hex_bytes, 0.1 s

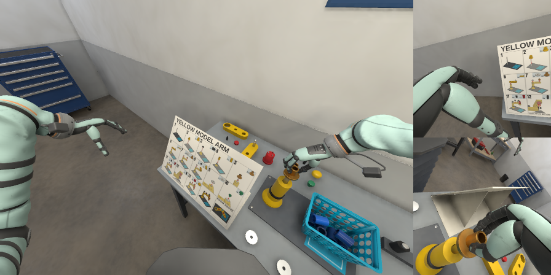R 289 393 249, -1 100 -1, -96 -1 28, 15, tips 12 26 104, 20 53 105, 5 55 105. L -298 320 312, 42 91 -5, -11 0 -99, 81, tips 13 10 103, 18 -89 104, 3 -90 105. Base. Head 2 40. Camera 630, 0 70 72, 100 0 0

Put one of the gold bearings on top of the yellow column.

8027FC850800800800FDF800800800800800800800800800800800800800800800000800800800800800800800800800800800800800800
